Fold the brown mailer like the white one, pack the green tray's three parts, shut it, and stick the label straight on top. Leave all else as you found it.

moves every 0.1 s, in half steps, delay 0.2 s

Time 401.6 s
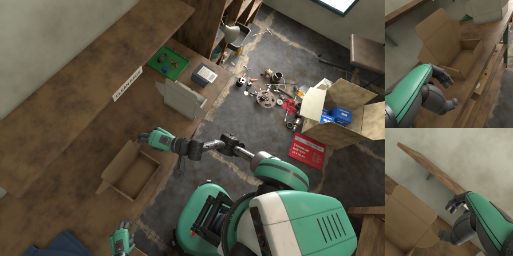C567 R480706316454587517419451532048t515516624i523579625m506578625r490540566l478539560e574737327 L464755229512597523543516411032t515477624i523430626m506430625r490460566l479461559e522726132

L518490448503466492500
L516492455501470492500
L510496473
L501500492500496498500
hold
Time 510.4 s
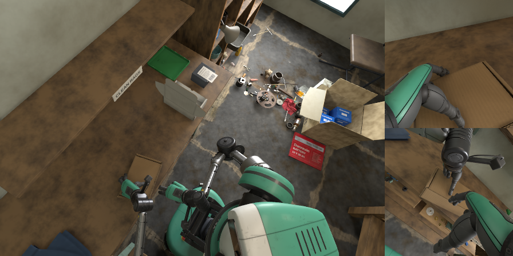C567 R507759269497600502410496543096t515489623i524605624m507606625r490540566l478539560e575743324 L461773288515591538595496470096t515516620i524395625m506395626r490460566l479461559e480738176

hold
hold
hold
hold
hold
hold
hold
hold
hold
hold
hold
Lt498500500
hold
hold
hold
hold
hold
hold
Lt497500500
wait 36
R487492543498504506500t500507501i500494501m500497500 L496496500495498488500t499494502i500502501m500502500
R475486586499508510500t500513501i500488501m500491500 L488482501492498473500t500487504i500508501m500507500
R468484607499508514500t500516501i500485501m500487500 L484464501492500471500t501483503i499500500m500511500e479474520
R468486607499508514500t500514500i500487500m500487500 L486452497492500477500t501487502i500497499m500505500e477470516
R468488603503508516500t500514500i500488500m500488500 L485436483495502488500m500497500
R468492599507508515500t500514500i500488500m500488500 L482432471498508498500
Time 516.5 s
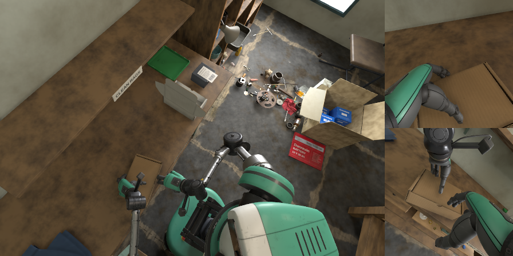C567 R502756286489599501412490547075t515503624i523591625m507595625r490540566l479539560e587737333 L459768287531589533593478471088t515502624i523397625m506401625r490460566l479461559e476734180

R466498599511508515500t500514500i500488500m500488500e542468523 L476446456498518506500t500498498
R464502599515508517500t500511500i500488500m500488500e533472517 L472470446497530510500t500492499
R464502601519508517500t500509500i500488500m500488500e527478512 L467484438495536512500t500488500
R467504593517508515500t500508500i500489500m500488500e521486508 L467488436495536512500t500488500
R480502558511506509500t500502500i500495500m500490500 L467488434495536512500t500488500
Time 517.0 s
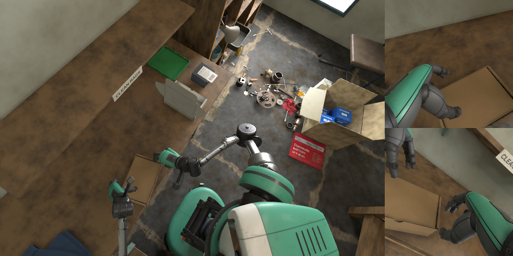C567 R493755311477597510417476551039t515522624i524574625m507578625r490540566l479539560e596730338 L455755278534590527589478460083t515494624i524395624m506397625r490460566l479461559e473728173

R494502521t500502500i500497500m500495500 L467490434495536512500t501487498i500512502m500509500r500500499l500500499
R500500500502500502500i500498500m500499500 L467486434497536512500t500499500i500505501m500502500r500500501l500501500
Rt501511497i499493498m499496498r500500498l500501498 L467488434497536512500t500500501i500508500m500505500r500500501
R500500498t500503500i500499500m500498500r500500499l501500500 L467488436495536512500i500509500m500508500l500500501
Rt501506498i500497499m500496499l501500499 L467488436495536512500t500499500i500511500m500511500
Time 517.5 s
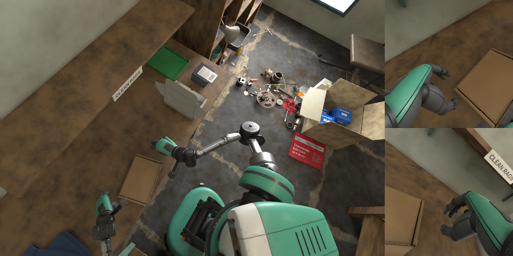C567 R488755324472594519421466551022t515528624i524564626m507565625r490540566l479539560e599728339 L446752261530595512573485433059t516476623i524403626m506402626r490460565l479461559e474721158

Rt500497501i501503501m500501501r500500501l500500501 L467488436495536514500i500511500m500512500
L471490438495532512500i500510500m500512500
L483492461496520506500i500511500m500512500
Ri500501500 L495498486500508502500t500504500i500511500m500512500
Lt501487497i499506499m500506498r500500498l500500499
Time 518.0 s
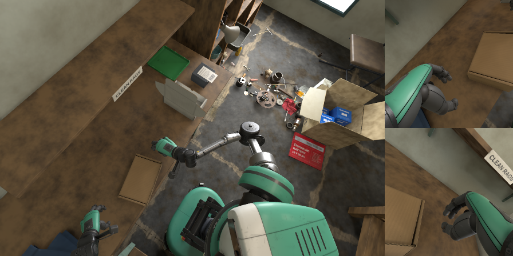C567 R488755324471594519421466551016t515532624i524562625m506563625r490540566l478539560e599728339 L436749242521598500548490413044t515478624i524419626m506418626r490460566l479461560e476715147

L500500500t500501500i500502500m500502500r500500499
Lt500498500i500504500m500503500
Lt500489497i500511498m500510498r500500498l501500498 B497497498
Lt500501501i500502500m500501500r500500501l501500500 B491490495
Lt499505501i500497500m500498501 B485483491
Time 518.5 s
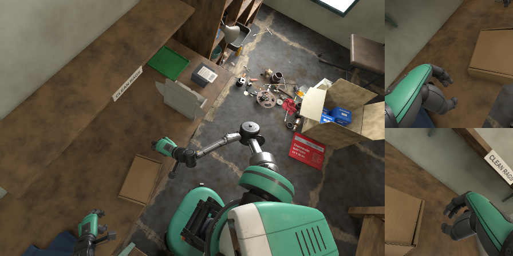C567 R488755324471594519421466551017t515531624i524563625m506563625r490540566l478539560e599728339 L436749242520598500546490412033t516475624i523428626m506427625r490460565l478461559e476715147

B479477488
Ll500500501 B474472484
Lt500502500 B469467482
L502498500 B467464480
B465462479
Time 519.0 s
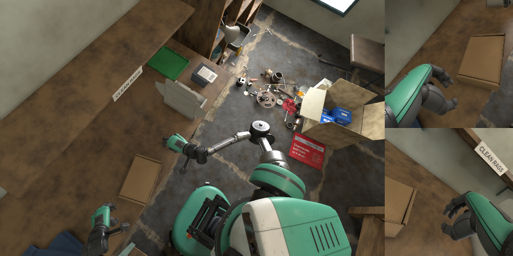C567 R504755330472594520423466554017t515531624i524563625m506563625r490540566l478539560e615728342 L449749250520598499543490410033t515477624i523429625m506429626r490460566l479461559e486715154

B464461479
B465462479
B467464480
B469467482
B473471485
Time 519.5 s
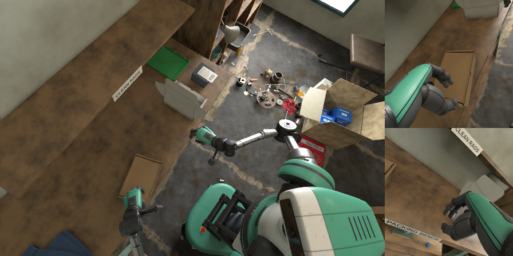C567 R543755343474594522428466560017t515531624i524563625m506563625r490540566l478539560e657728345 L481749268520598497535490407034t515478624i523429625m506429626r490460566l479461560e511715170

B478476487
B484482490
B490489494
B497495498
R494500498 B502494501
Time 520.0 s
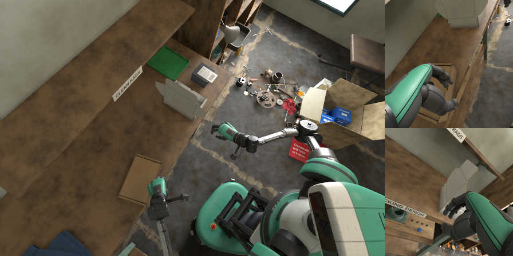C567 R565755349475594523431465564017t515531624i524563625m506563625r490540566l478539560e676728345 L500749276520598496531490405034t515478624i523429625m506429626r490460566l479461560e523715176

B506487503
B509477505
B513467507
B516458508
B519451510
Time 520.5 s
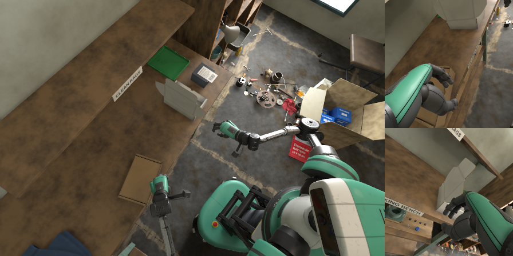C567 R567755353475594524431466563017t515531624i524563625m506563625r490540566l478539560e679728351 L501749280520598497532490406034t515478624i523429625m506429626r490460566l479461560e527715181

B521446512
B523442513
B524438513
B525436514
B526435514
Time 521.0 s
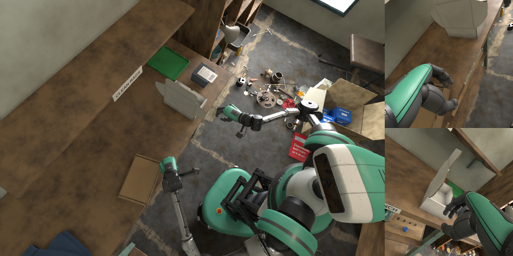C567 R573755377474594523428466561017t515531624i524563625m506563625r490540566l478539560e684728379 L510749302520598497535490407034t515478624i523429625m506429626r490460566l479461560e539715203

B526436513
B525438513
B523442513
B520447512
B518453510
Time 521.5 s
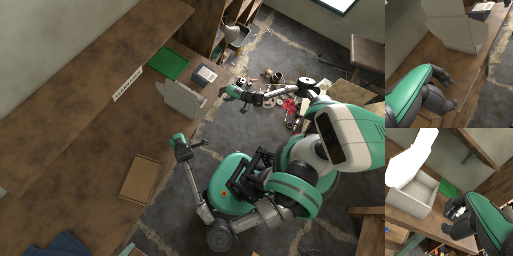C567 R578755412473594521425466557017t515531624i524563625m506563625r490540566l478539560e690728423 L520749333520598498540490409034t515478624i523429625m506429626r490460566l479461560e555715239

B515460508
L500500496500500500500 B512469506
B509478505
B505487503
L498500494
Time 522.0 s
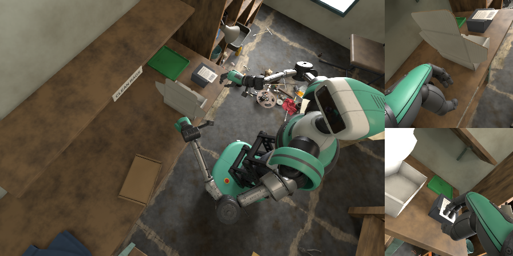C567 R581756431472594520423466554017t515531624i524563625m506563625r490540566l478539560e692728441 L525749351520598498543490410034t515478624i523429625m506429626r490460566l479461560e562715254

hold
hold
hold
hold
hold
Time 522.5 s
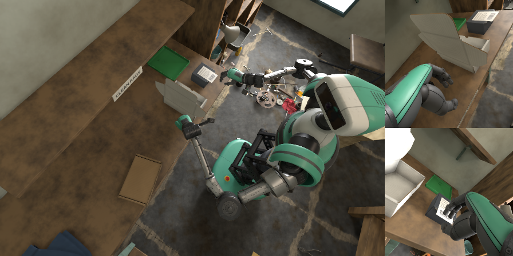C567 R581755433472594520423466554017t515531624i524563625m506563625r490540566l478539560e692728445 L526749352520598499543490410034t515478624i523429625m506429626r490460566l479461560e563715257

hold
hold
R504510504507500511500
R507520511516500523500
R511526513518500529500
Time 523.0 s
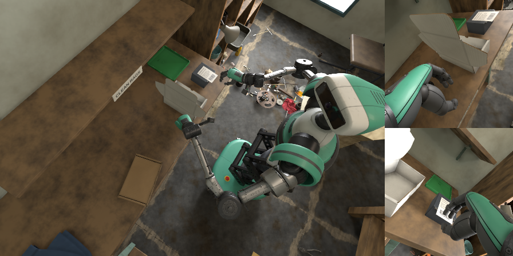C567 R581755433472594520423466554017t515531624i524563625m506563625r490540566l478539560e692728445 L526749353520598499543490410034t515478624i523429625m506429626r490460566l479461560e563715257

R509526511518500529500
R509528511520500528500
R509528511520500528500
R509526511518498529500
R507526513518500529500e517516485
